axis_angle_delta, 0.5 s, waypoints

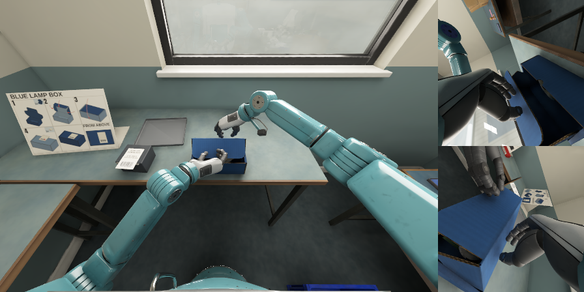R 612 -35 155, 34 0 -94, 1 100 1, 29, tips 15 25 125, 21 69 126, 4 69 125. L 491 26 167, 94 -1 -34, 1 100 0, 29, tips 15 -25 124, 21 -69 125, 4 -69 125. Base. Head 0 46. Camera 137 0 578, 69 0 -72, 0 -100 0

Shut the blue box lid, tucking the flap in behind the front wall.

right position: -0.1 0.0 -0.2; rotation: -0.20 -0.62 0.76 0.8; gripper: 3.0; thumb: 0.0 0.0 0.0; index: 0.1 0.1 -0.1; middle: 0.0 -0.1 0.0
left position: 2.7 -0.1 -2.3; rotation: -0.04 -1.00 -0.07 2.0; gripper: 2.9; thumb: 0.0 0.0 0.0; index: 0.0 -0.1 0.1; middle: 0.0 0.0 0.0
base: 0.0 0.0 0.0
